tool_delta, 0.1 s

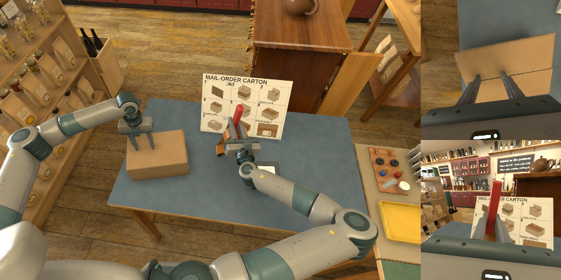R 86 781 631, -15 7 99, 98 17 13, 22. L -311 901 584, 1 100 -8, 100 0 9, 60. Base. Camera 1029, -1 82 57, 100 2 0

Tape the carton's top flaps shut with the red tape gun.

R491429509501500500478 L500500503500500500499 B500500500
